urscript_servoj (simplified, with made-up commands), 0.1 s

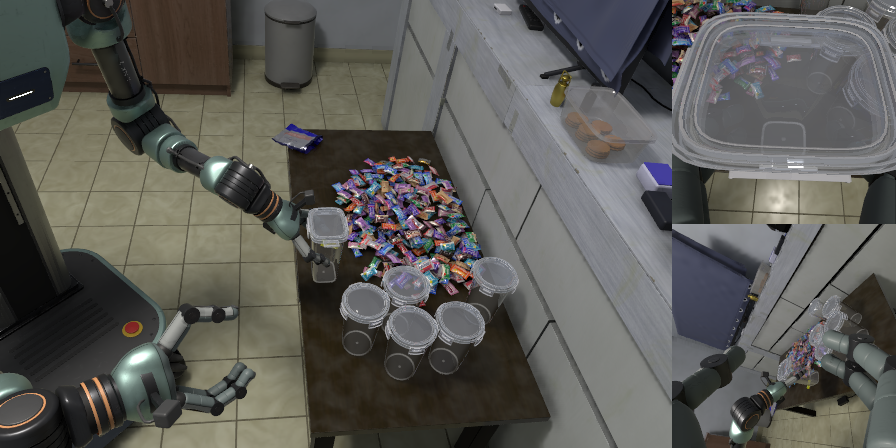R joints 33 -4 73 75 -77 79, 644 18 804, 26 96 -12, 45 -23 -86, 66, tips 0 -43 141, 12 41 143, -12 41 143. L joints -9 12 110 -23 -71 142, 485 405 576, 50 51 -70, 71 -70 0, 68, tips 0 44 145, 12 -41 146, -12 -40 147. Torso joints 476. Camera 935 -230 1383, -40 60 -69, 78 62 9
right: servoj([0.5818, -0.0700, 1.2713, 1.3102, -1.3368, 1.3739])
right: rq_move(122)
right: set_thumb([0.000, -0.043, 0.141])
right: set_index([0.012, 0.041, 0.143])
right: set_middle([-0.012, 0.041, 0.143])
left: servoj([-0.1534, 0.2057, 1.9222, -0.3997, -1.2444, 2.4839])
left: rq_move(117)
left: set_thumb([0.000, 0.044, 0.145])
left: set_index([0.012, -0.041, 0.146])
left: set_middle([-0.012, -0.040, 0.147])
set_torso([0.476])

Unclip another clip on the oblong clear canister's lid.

right: rq_move(121)
right: set_thumb([0.000, -0.042, 0.141])
right: set_index([0.012, 0.041, 0.142])
right: set_middle([-0.012, 0.041, 0.142])
left: servoj([-0.1063, 0.1860, 1.7535, -0.4977, -1.2291, 2.6663])
left: rq_move(147)
left: set_thumb([0.000, 0.010, 0.137])
left: set_index([0.012, -0.014, 0.141])
left: set_middle([-0.012, -0.013, 0.140])
